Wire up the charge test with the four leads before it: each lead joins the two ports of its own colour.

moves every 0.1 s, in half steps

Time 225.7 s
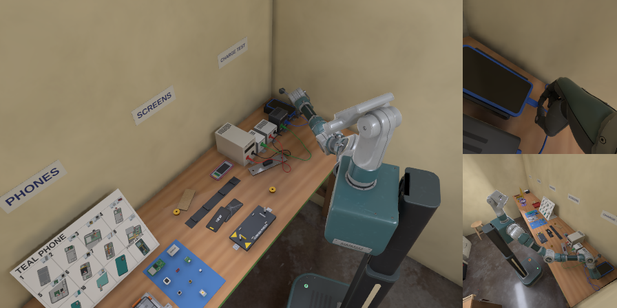C546 R567791597490600499568507573000t515539606i519553609m506545563r490543557l478542551e581743498

hold
hold
R486494507
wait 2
R497496501t506520486i505480483m500499501
R509498495t504510493i502491491m500499504r500499502l501498503
R510500494t503498498i500504497m500499508r500499505l501498506
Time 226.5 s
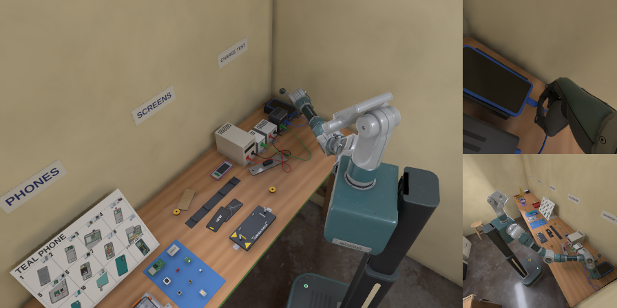C546 R567791597490599500567507574000t516539606i520553609m506544565r490542557l479541553e582744498

R506496492t502494500i499509499m500499509r500498505l501498507
R509474477501498498500t502493501i498510500m500499507
R514452458500494500500i498507501r500500502l500499503
R503436428504484502500t500498501i499502500m500500502r500500502
R489430406505474504500t499497500i499502500r500500502
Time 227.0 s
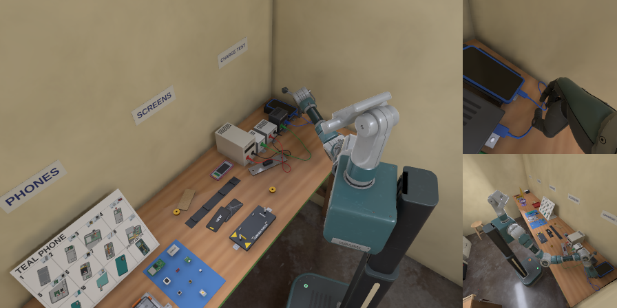C546 R568782587489599501561506579006t518532606i518563608m506543574r490541563l478539559e589750492

R474436388507468508500t499492501i499507500r500500502e553552435
R463444383507466512500t499487501i499513500r500500502e546548431
R454456378508466515500t499488502i499511500e534546428
R449462378508466520500t499493500r500499501e524542425
R446470379508466521500t499498499r500499501e519540423
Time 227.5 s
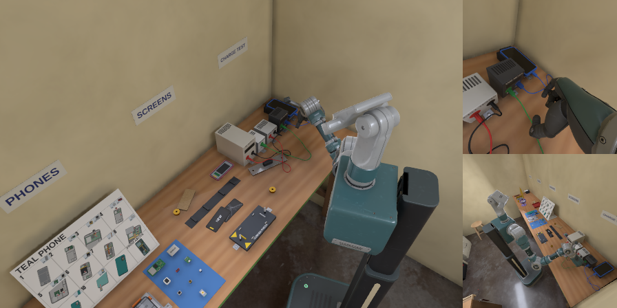C546 R557770557476597504535504593027t516518608i516576608m506543574r490541565l478539559e600763473

R444474380508466521500e515536423
R441478381507466523500e510532423
R438482384505466522500e507526424
R432486386503466521500e505522429
R428490386502466519500e502518435
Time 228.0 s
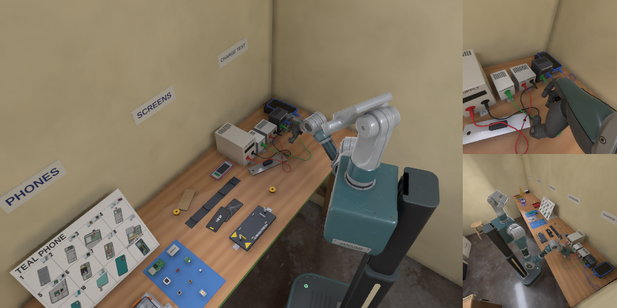C546 R541765528458591500506503600026t516518607i516576608m506543574r490540566l478539559e602771454

R424494389501468516500e502514445
R423494392500468513500e523500471
R419498395498466508500e523496489
R416502396500466504500e503500495
R411504398501466498500e477506498
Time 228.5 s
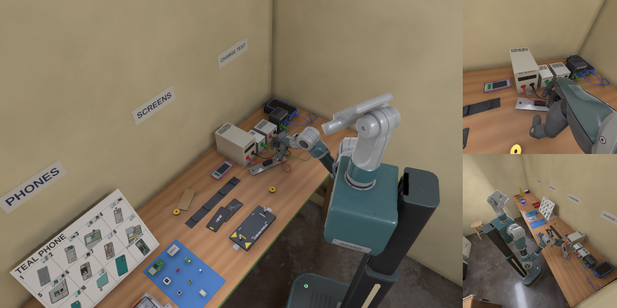C546 R520764500453587487477502597026t516518607i516576608m506543574r490540566l479539559e605772445

R408506399502466496500e463508504
R407508403503466493500
R406510404505468489500
R403512405506468487500
R403516405509468486500
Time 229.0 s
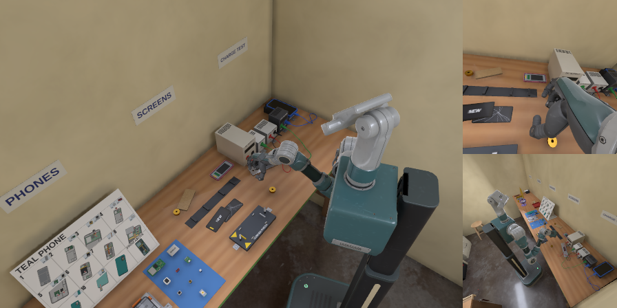C546 R496767476467592480450501587026t516518607i516576608m506543574r490540566l479539559e591774448

R402518403510466487500e425498522
R402520403510466489500e427492538
R405524406509466491500e425490527
R406528409509468491500e424488521
R407534407507468494500e428484517
